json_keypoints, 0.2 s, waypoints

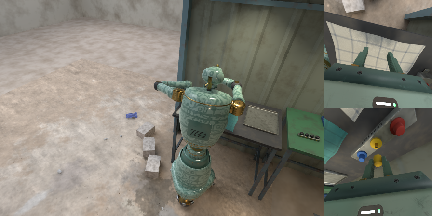R 613 -6 123, 32 -23 -92, 57 82 0, 23. L 394 232 58, 0 0 -100, 99 -13 0, 54. Base. Camera -1245 -91 1206, 75 27 -60, 35 -94 2
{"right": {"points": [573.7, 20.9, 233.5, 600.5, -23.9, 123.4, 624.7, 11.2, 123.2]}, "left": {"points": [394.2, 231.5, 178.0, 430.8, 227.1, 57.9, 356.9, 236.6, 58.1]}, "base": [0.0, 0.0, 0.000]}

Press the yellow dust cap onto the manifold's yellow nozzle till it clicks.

{"right": {"points": [572.5, 22.1, 199.8, 602.1, -18.9, 89.7, 620.8, 8.4, 89.5]}, "left": {"points": [394.6, 230.3, 177.8, 431.3, 226.5, 57.7, 357.4, 235.3, 57.9]}, "base": [0.2, 0.2, 0.000]}
